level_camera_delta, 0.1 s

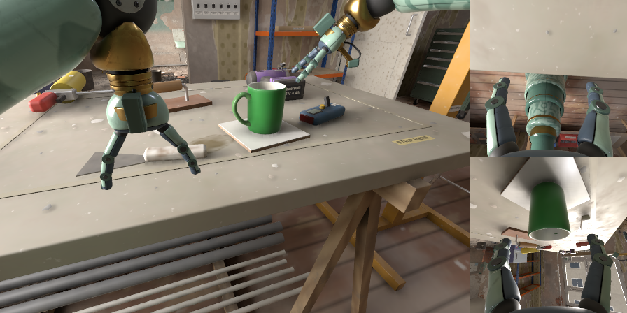R 124 80 463, -67 74 10, -14 0 -99, 83, tips 0 -50 96, 0 49 97. L -97 150 215, 0 100 0, 95 0 31, 83, tips 0 50 96, 0 -49 97. Head -18 30. Camera 208, 0 50 86, 100 0 0

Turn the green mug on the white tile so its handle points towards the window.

R534479496498500485500t500500500i500500500 L500500500500500500500
